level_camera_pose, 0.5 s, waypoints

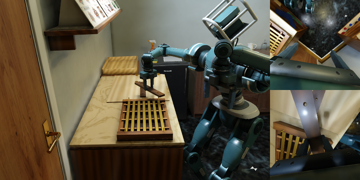R 67 591 1411, 0 100 0, 84 0 54, 43. L 317 408 816, 1 100 0, 48 0 -88, 110. Base. Camera 708, -2 39 92, 100 4 0
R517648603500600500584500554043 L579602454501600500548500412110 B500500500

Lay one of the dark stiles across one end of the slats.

R511648554500600499552501585033
